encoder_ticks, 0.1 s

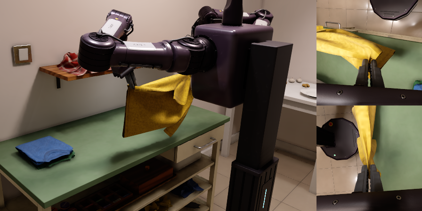R joints 132 67 -113 131 -77 28 66, 369 -200 1136, 0 26 -97, 100 0 0, 4. L joints 104 74 -85 130 -79 27 153, 370 182 1137, 0 -42 -91, 0 91 -42, 4. Torso joints 807. Base. Camera -550 1043 1492, 63 -70 -33, -73 -68 4
3545,2813,757,3533,1169,2366,2798,4,3232,2888,1078,3526,1150,2359,3790,4,807,0,0,2048

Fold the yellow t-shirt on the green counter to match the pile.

3590,2812,719,3542,1181,2380,2805,1,3235,2893,1081,3530,1149,2373,3787,3,806,0,0,2048
